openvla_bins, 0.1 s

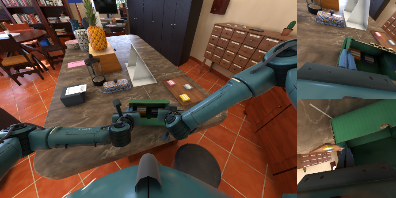R 96 53 556, 1 -18 98, -100 -8 0, 2. L -91 55 552, -1 -27 96, 100 -9 -1, 2. Base. Head 0 43. Camera 509, 0 -73 -68

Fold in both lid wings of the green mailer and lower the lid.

128 128 128 128 128 128 8 128 128 128 128 128 128 8 128 128 128 128 128
